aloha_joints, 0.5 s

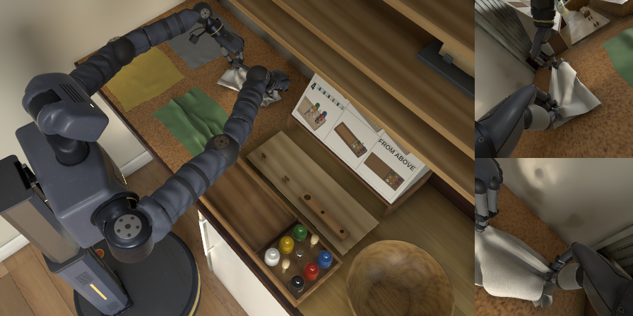R joints 84 -13 -95 27 -110 49 -146, 735 100 28, 3 1 -100, 96 26 4, 0, tips 15 39 125, 24 51 126, 8 50 126, -10 43 56, -22 42 51. L joints 67 36 -53 48 99 -71 -62, 689 281 26, 6 -11 -99, -48 87 -13, 0, tips 20 -53 120, 22 -63 128, 5 -41 119, -10 -43 56, -22 -42 51. Torso joints 699. Base. Camera 67 -691 1332, 27 42 -87, 84 -55 0
[1.173, 0.632, -0.917, 0.834, 1.729, -1.231, -1.079, 0.00, 0.020, -0.053, 0.120, 0.022, -0.063, 0.128, 0.005, -0.041, 0.119, -0.010, -0.043, 0.056, -0.022, -0.042, 0.051, 1.468, -0.234, -1.659, 0.469, -1.923, 0.853, -2.544, 0.00, 0.015, 0.039, 0.125, 0.024, 0.051, 0.126, 0.008, 0.050, 0.126, -0.010, 0.043, 0.056, -0.022, 0.042, 0.051, 0.699, 0.000, 0.000, 0.000]

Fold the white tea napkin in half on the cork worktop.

[1.140, 0.731, -0.923, 1.017, 1.758, -1.203, -0.986, 0.00, 0.019, -0.073, 0.107, 0.019, -0.035, 0.116, 0.005, -0.039, 0.118, -0.010, -0.042, 0.056, -0.022, -0.042, 0.050, 1.525, -0.105, -1.692, 0.762, -1.979, 0.917, -2.368, 0.00, 0.018, 0.063, 0.115, 0.020, 0.038, 0.120, 0.005, 0.039, 0.120, -0.011, 0.043, 0.056, -0.021, 0.041, 0.051, 0.700, 0.000, 0.000, 0.000]
